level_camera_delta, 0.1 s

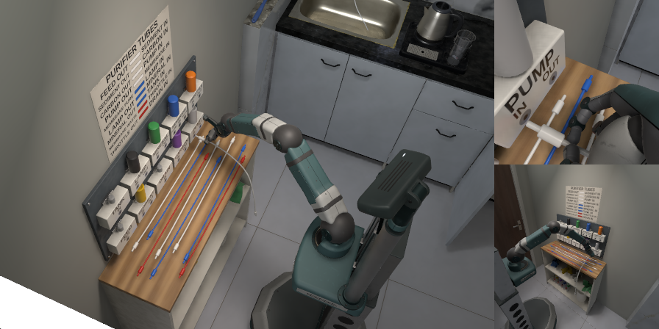R -75 1626 1316, -56 80 -22, 29 44 85, 0, tips 20 37 107, 24 52 108, 6 46 63. Base. Camera 2517, 5 80 60, 100 -6 0

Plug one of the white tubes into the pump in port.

R500500500t499509496i497492495m500500500 B500500500
